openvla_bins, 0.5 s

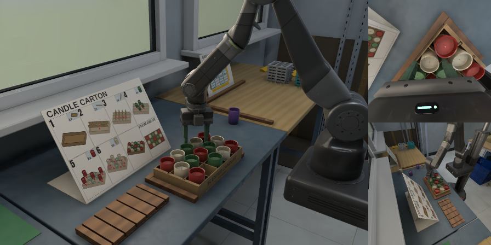R 43 65 1188, -1 91 41, 98 -6 16, 64. Base. Camera 625, 1 -91 -41

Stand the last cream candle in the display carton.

127 70 157 130 128 128 148 128 128 128
